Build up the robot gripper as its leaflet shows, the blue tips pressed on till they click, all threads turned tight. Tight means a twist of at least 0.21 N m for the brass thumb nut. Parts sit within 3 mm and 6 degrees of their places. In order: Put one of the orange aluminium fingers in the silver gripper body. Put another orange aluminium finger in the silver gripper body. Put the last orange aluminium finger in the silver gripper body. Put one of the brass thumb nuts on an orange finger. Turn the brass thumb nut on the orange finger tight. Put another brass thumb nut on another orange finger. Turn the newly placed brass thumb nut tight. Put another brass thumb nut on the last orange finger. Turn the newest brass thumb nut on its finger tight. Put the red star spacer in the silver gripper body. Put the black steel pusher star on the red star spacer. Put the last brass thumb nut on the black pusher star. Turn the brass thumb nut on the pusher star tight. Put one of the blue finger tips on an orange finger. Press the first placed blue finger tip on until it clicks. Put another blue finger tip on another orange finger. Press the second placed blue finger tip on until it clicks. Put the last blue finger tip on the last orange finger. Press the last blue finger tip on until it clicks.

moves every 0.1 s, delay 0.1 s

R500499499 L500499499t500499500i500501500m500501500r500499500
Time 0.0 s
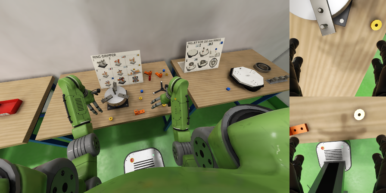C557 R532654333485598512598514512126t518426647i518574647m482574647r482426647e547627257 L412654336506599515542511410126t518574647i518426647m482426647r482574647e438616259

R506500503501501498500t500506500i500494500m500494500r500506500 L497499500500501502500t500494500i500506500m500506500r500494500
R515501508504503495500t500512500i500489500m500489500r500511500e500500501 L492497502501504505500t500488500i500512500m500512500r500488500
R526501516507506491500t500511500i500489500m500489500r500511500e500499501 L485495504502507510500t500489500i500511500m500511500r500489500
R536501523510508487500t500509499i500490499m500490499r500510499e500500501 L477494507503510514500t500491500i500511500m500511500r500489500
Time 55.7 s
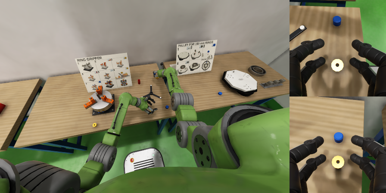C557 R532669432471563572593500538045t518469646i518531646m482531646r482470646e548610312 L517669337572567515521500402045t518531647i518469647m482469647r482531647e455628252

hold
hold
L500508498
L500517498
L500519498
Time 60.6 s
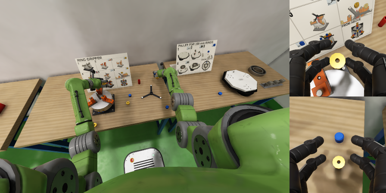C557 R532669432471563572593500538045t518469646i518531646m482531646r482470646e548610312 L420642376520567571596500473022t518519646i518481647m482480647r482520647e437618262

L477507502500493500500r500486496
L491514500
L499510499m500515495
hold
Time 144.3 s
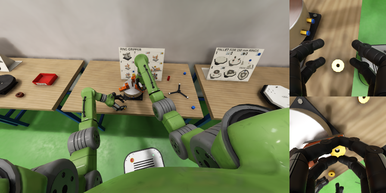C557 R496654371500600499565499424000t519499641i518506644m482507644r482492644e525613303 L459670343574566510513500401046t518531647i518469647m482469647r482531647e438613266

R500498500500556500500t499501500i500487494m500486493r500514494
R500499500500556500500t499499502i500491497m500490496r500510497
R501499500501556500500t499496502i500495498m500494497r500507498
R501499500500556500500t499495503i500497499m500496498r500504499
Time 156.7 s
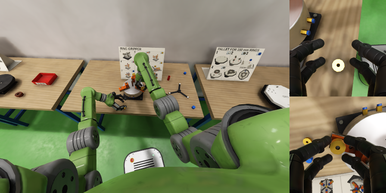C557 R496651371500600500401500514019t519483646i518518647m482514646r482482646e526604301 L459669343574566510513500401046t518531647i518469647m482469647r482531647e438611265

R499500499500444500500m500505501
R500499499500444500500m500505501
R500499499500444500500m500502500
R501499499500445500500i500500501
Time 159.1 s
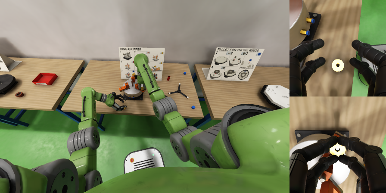C557 R496653371501600500488500401000t519493644i518507645m482508645r482493645e525609302 L459669343574566510513500401046t518531647i518469647m482469647r482531647e438612266

R501500500500555500500t499499501i500501500m500499500r500500501
R501500499501554500500t499498501m500499500r500499500
R501501499501554500500i500501500m500499500r500499500
R501501499500555500500i500499500
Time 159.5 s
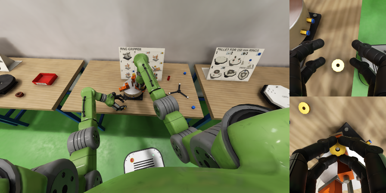C557 R496653371501600500420501441000t519492645i518508645m482509646r482492646e526604301 L459669343574566510513500401046t518531647i518469647m482469647r482531647e438612266

R501501499500555501500m500499500e500492501
R501501499500555500500i500500501r500499501
R501501499500555500500t500498501
R501501499500555500500
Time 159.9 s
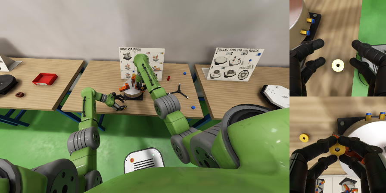C557 R496653371501600500402501518000t519492645i518508646m482509646r482491646e526601301 L459670343574566510513500401046t518531647i518469647m482469647r482531647e438613266

R501501499500555500500e500495500
R501501499500555500500m500501500e500500501
R501501499501554500500e500502501
R501501498501554500500e500501500
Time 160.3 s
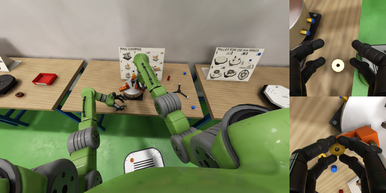C557 R496653372500600500446500584001t519491646i518508646m482510646r482491646e526597301 L459669343574566510513500401046t518531647i518469647m482469647r482531647e438613265

R501501498500555500500e500501501
R501501498500555500500e500500502
R501501499500555500500m500499500e500502501
R501501499500554500500
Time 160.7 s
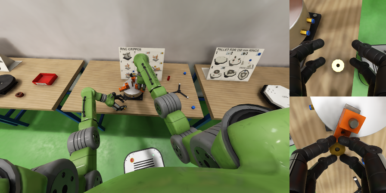C557 R496653371501600500515500599001t519491646i518508646m482511646r482491646e526598301 L459669343574566510513500401046t518531647i518469647m482469647r482531647e438613265

R500501498500554500500
R500501498501555500500
R500501499501555500500
R500501499500555500500
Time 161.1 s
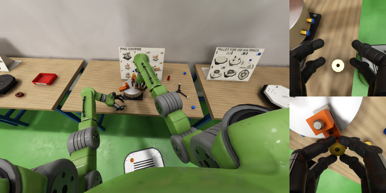C557 R496653371500600500588500548002t519490646i518508646m482510646r482491646e526594300 L459669343574566510513500401046t518531647i518469647m482469647r482531647e438612265

R500501499500551500500
R500501499500532500500
Ri500501500m500501500
Rt500499500i500501500m500502500r500498500
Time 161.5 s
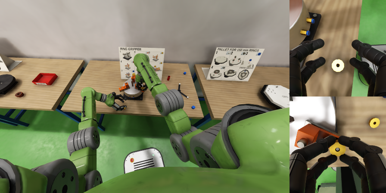C557 R496653371500600500600500491003t519490646i518509646m482510647r482491646e526591300 L459669343574566510513500401046t518531647i518469647m482469647r482531647e438612266

Rt500497500i500502500m500503500r500497500
Rt500497500i500503500m500503500r500496500
Rt500494500i500508500m500505500r500492500
Rt500496500i500509500r500492500
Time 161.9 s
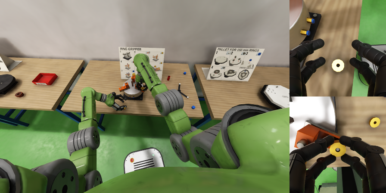C557 R496653371500600500600500491007t519487646i518511646m482513647r482489646e526591300 L459669343574566510513500401046t518531647i518469647m482469647r482531647e438612266

Rr500493501
Ri500502501r500498501
R501498499500499500500t499498500m500501500
R501497499500492500500t499499500i500499500
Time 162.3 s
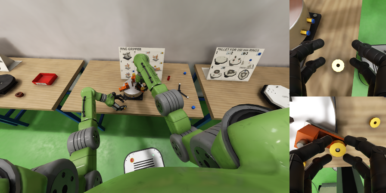C557 R496653371500600500600500491019t519483646i518519647m482517647r482481647e526591300 L459669343574566510513500401046t518531647i518469647m482469647r482531647e438612265

R500495499500482500500r500501500
R500496499500466500500
R500498499500452500500
R501499499500445500500
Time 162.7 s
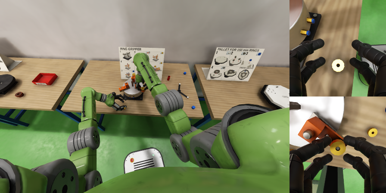C557 R496652371501600500596499529019t518482646i518518646m482518647r482482647e526591300 L459669343574566510513500401046t518531647i518469647m482469647r482531647e438612265

R501499499500444500500
R501499499500444501500
R501500498499444500500
R501500499499445500500
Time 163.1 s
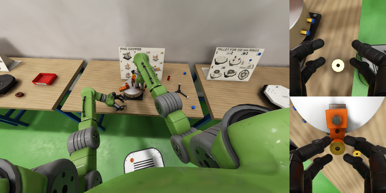C557 R496652371500600500543500590019t518482646i518518646m482518647r482482647e526595300 L459669343574566510513500401046t518531647i518469647m482469647r482531647e438612265

R500500499500445500500
R501499499500444500500
R501500498500444500500
R499500499499444500500i500502501
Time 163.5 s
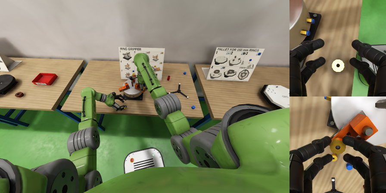C557 R496652371501600500462500593017t518482646i518516646m482518647r482482647e526599300 L458669343574566510513500401046t518531647i518469647m482469647r482531647e438612265

R498500499499444500500
R498499500500444500500i500503501
R500500499500444500500
R500499498500444500500i500501500
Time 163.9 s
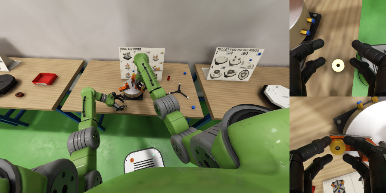C557 R496652371500600500406500534019t518482646i518518647m482515646r482482647e526602301 L459669343574566510513500401046t518531647i518469647m482469647r482531647e438612265

R500500498500444500500
R500500499499444500500i500499500m500505502
R500500500499444499500m500506502
R500499500500444500500m500503501
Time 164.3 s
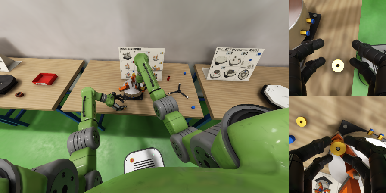C557 R496652371500600500412500453019t518482646i518518647m482517647r482482647e525606302 L458669343574566510513500401046t518531647i518469647m482469647r482531647e438612266

R500499499500444500500m500500499
R501499498500444500500m500499499
R501499498500444500500
R501499499500445500500
